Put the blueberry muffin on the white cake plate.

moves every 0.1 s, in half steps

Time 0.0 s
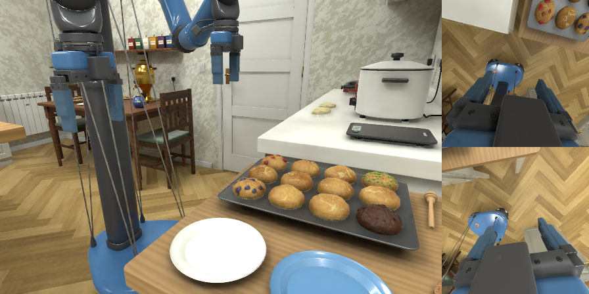C518 R440530377500600500453500411094e405496444 L505516450500600500454500411094e469481517

hold
B502500500
B506499500
B511498500
B517497500
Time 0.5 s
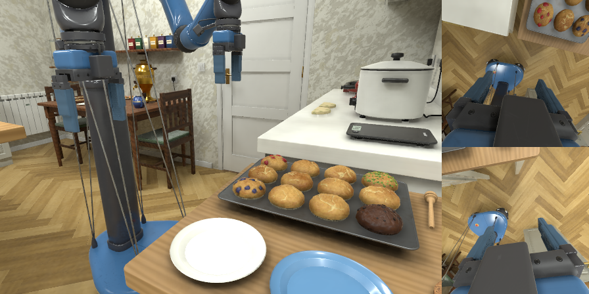C518 R442529375500600500454500411094e408496443 L507516448500600500454500411094e471481515

B522497500
B527496500
B529495500
B531495500
B532495500
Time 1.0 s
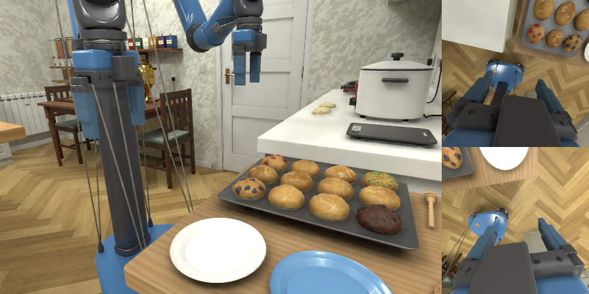C518 R456530365500600500454500411094e420496434 L521516438500600500454500411094e483481506

B532495500
B531495500
B529496500
B526496500
B522497500
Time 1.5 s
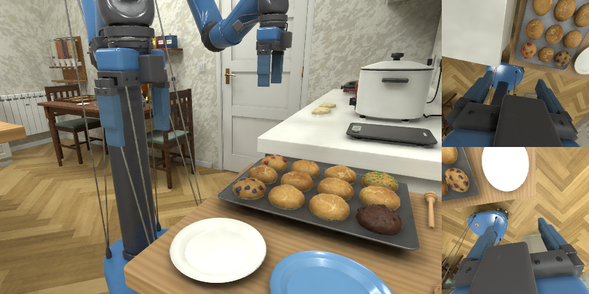C518 R469530355500600500453500411094e433496424 L534517428500600500454500411094e496481496

B517497500
B511498500
B505499500
hold
hold
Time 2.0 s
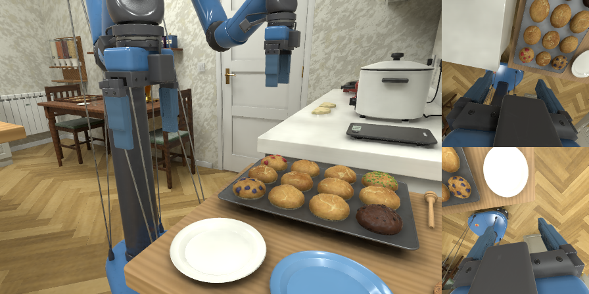C518 R472530353500600500453500411094e438496420 L537516426500600500454500411094e501481493

hold
hold
hold
R518508510500490500487
R537514523500480500500 L500500500
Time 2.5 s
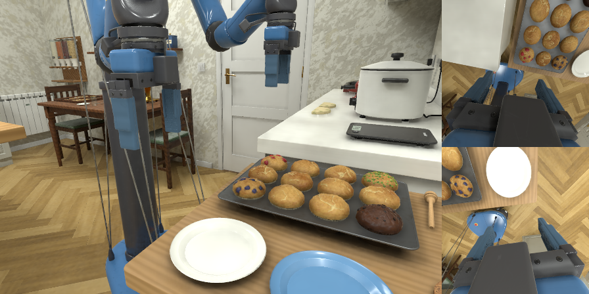C518 R475531354500600500458500409094e438497421 L537517425500600500454500411094e501481493

R554520534500474500500
R565524543500472500500
R572528547500470500500
R576528546500470500500
R575530544501470499500
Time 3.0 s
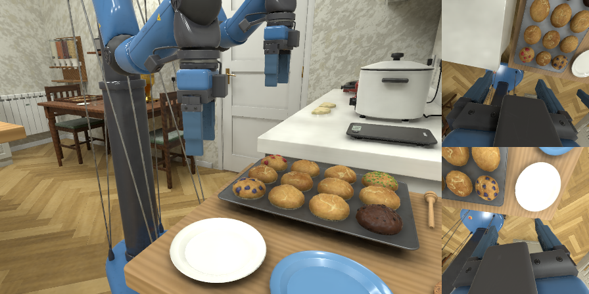C518 R494539366499600500485500401081e443497425 L537516426500600500454500411094e501481493

R575530544501470499500
R573532545499470499500
R569536544499470499500
R556542537501470499500
R544546527501472499500
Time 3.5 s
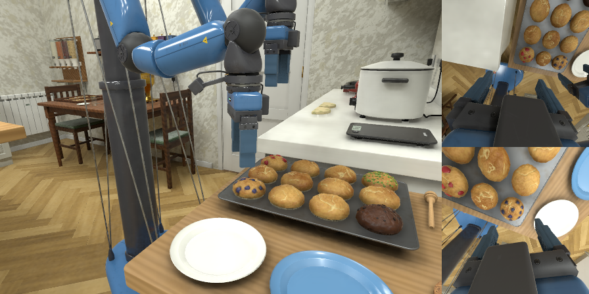C518 R512549377499600500514500401081e450496427 L537516426500600500454500411094e501481493

R524546516501476499500
R510538507500480500500
R504524501499488499500
R501510501
R499502501
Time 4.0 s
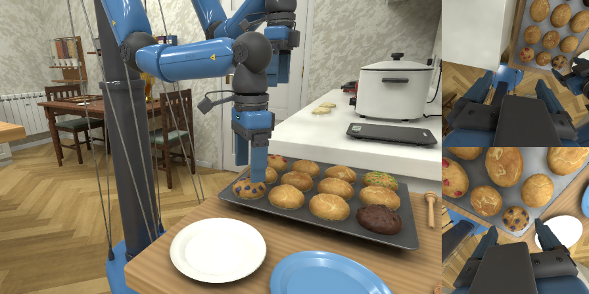C518 R515557379500600500527500404081e451495427 L537516426500600500454500411094e501481493

hold
hold
R500500500
R500502500
R500516500
R500532500
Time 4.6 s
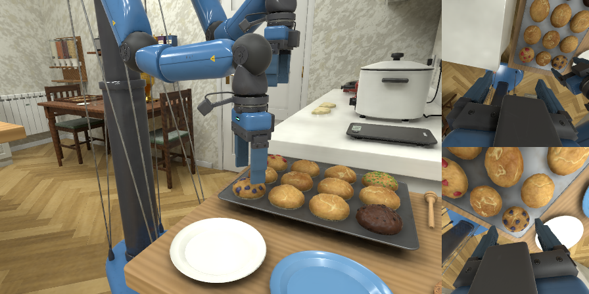C518 R515559379500600500526500404081e451495427 L537516426500600500454500411094e501481493

R500538500
R500536500
R500528500
R500518500
R500508500
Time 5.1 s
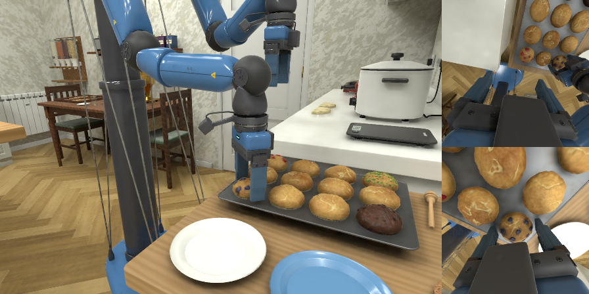C518 R515567379500600500526500404081e452495427 L537516426500600500454500411094e501481493

hold
hold
R500498500500500500497
hold
hold
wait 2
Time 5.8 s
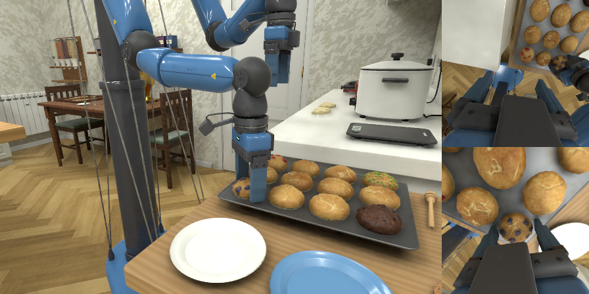C518 R515567379500600500526500404078e452495427 L537516426500600500454500411094e501481493

R499500501500500500497
hold
R500500500500500500497
hold
R500498500500500500497
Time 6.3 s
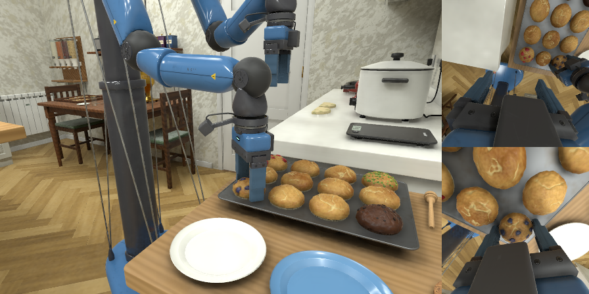C518 R515568379500600500526500404072e452495426 L537516426500600500454500411094e501481493

hold
R499500501500500500497
hold
hold
R500500500500500500497
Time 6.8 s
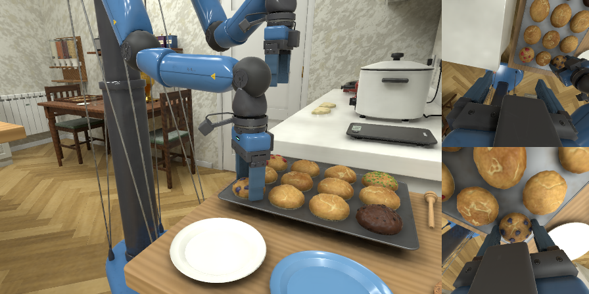C518 R515567379500600500526500404067e452495427 L537516426500600500454500411094e501481493

hold
hold
R500482500500500500497
R500460500
R496440493
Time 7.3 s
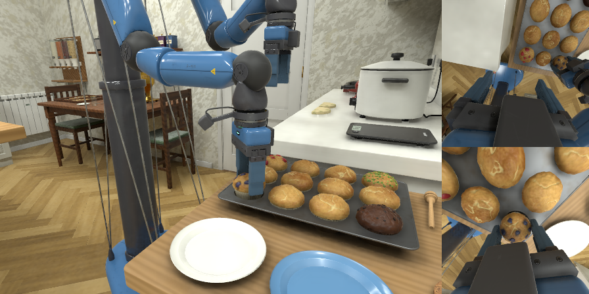C518 R515563379500600500526500404064e452495427 L537516426500600500454500411094e501481493

R492430480500500500497
R479446453
R466470426
R459488414501502501497
R459496411
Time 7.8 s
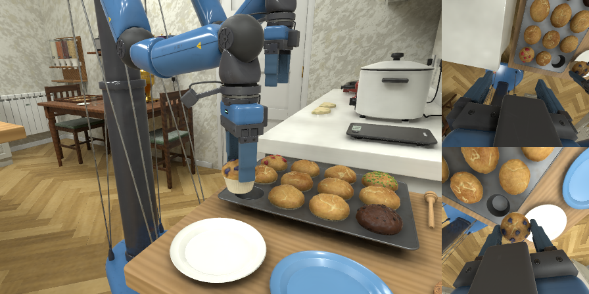C518 R508552364500600500526500403061e452493420 L537516426500600500454500411094e501481493

R459500411500500500500
R461504415
R468520431499500499497
R478536449
R487540473499500501500
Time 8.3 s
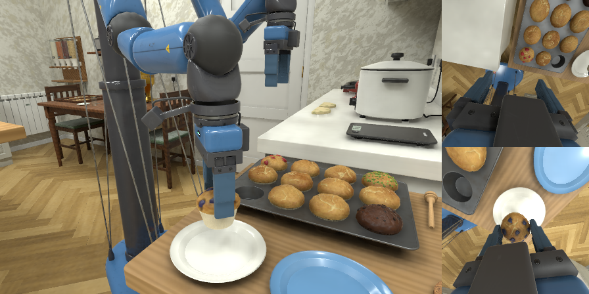C518 R499556343501600501526501403059e453487407 L537516426500600500454500411094e501481493

R496536490
R500522500499500501497
hold
hold
hold
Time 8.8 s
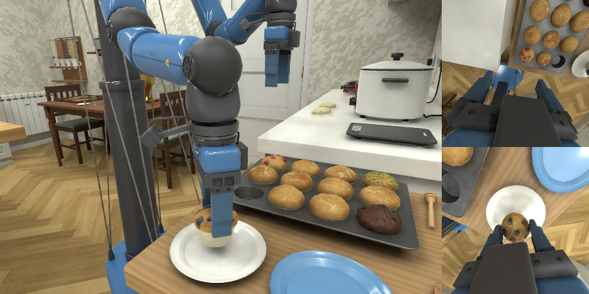C518 R498562342499600500526501403058e453485405 L537516426500600500454500411094e501481493

hold
hold
R500512500499498499497
R500526500
R500524500
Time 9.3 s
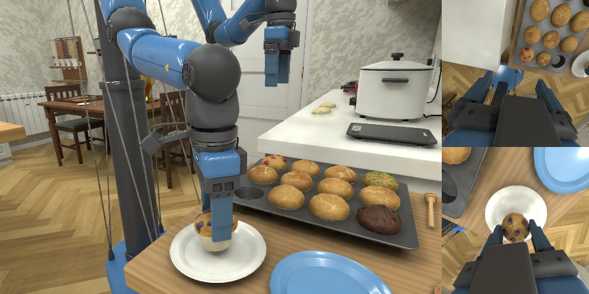C518 R498565342500600500527500404057e454485405 L537516426500600500454500411094e501481493

R500514500
R500506500
hold
hold
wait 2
R499502501500500500538
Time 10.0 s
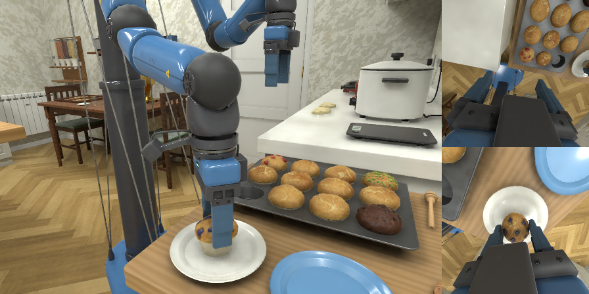C518 R498566342500600500527500404056e454484404 L537516426500600500454500411094e501481493

hold
hold
hold
hold
hold
hold
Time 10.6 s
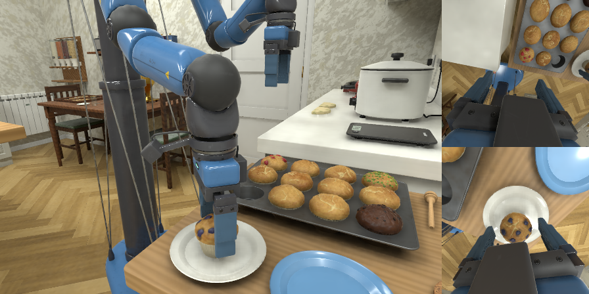C518 R498567342500600500527500404094e454485405 L537516426500600500454500411094e501481493

hold
R500488500
R500470500
R500452500
R500436500
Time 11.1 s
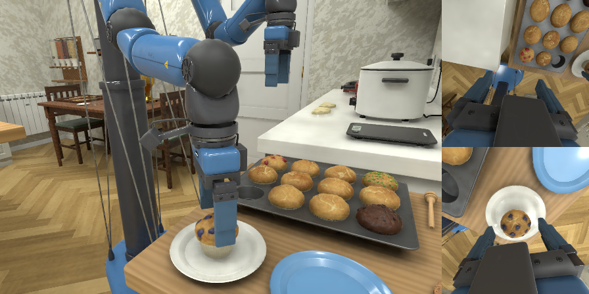C518 R498561342500600500527499404094e453486406 L537516426500600500454500411094e501481493

R499430501
R499432501
R500440500
R500452500
R500468500
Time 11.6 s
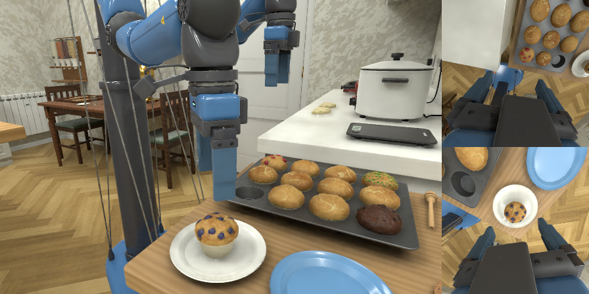C518 R498543342500600499527499404094e452487408 L537516426500600500454500411094e501481493

R500486500
R500496500
hold
hold
hold
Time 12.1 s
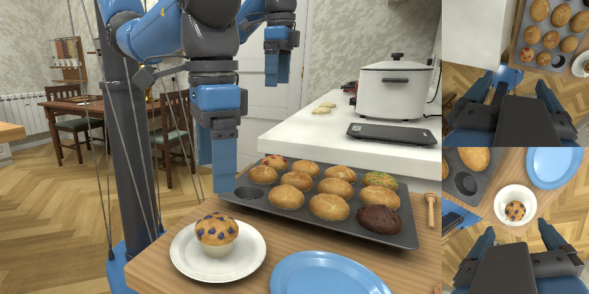C518 R498542342500600500527500404094e452487407 L537516426500600500454500411094e501481493

hold
hold
hold
hold
hold
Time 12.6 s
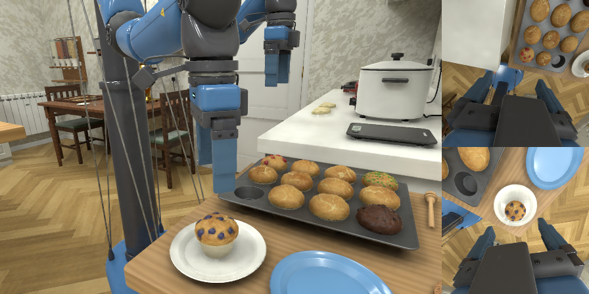C518 R498542342500600500527500404094e452487407 L537516426500600500454500411094e501481493

done
